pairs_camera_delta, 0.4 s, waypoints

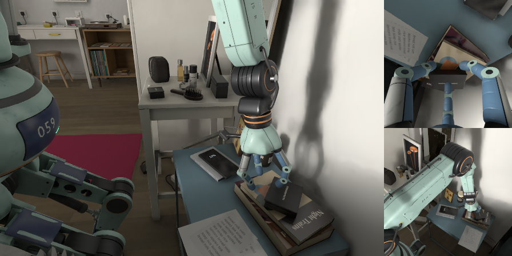R 179 127 529, 19 92 35, 88 -32 35, 55, tips 0 -35 147, 30 17 146, -32 19 148. Camera 917, 1 -87 -48

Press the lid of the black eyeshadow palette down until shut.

position x=-1 y=-9 z=-4 rotation rx=+0.0 ry=+0.0 rz=-0.1 grip=-1 thumb thumb_x=+0 thumb_y=+0 thumb_z=+0 index index_x=+1 index_y=+0 index_z=+0 middle middle_x=+1 middle_y=-1 middle_z=-1
